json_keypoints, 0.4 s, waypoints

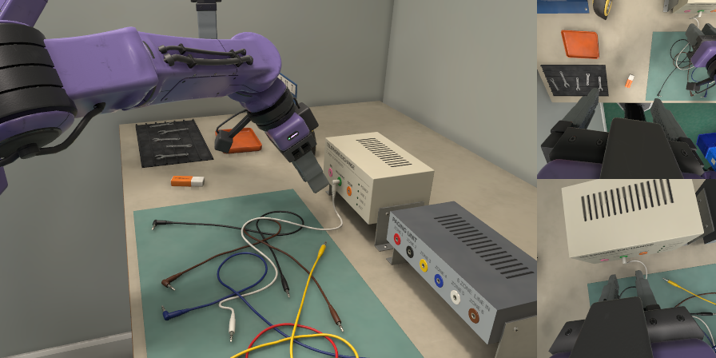R 654 28 75, 49 10 -86, 19 -98 0, 32. L 497 202 254, 0 0 -100, 0 -100 0, 94. Camera 508 -637 400, 10 89 -44, 99 -11 0
{"right": {"points": [594.3, 16.7, 179.1, 648.6, 53.8, 75.4, 658.7, 2.7, 75.4]}, "left": {"points": [496.9, 202.4, 374.0, 496.8, 145.3, 254.0, 496.8, 259.3, 254.0]}}

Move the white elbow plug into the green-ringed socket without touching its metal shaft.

{"right": {"points": [552.3, 8.5, 233.8, 606.1, 45.6, 129.8, 616.2, -5.5, 129.9]}, "left": {"points": [496.5, 202.5, 374.3, 496.6, 145.5, 254.2, 496.5, 259.5, 254.3]}}
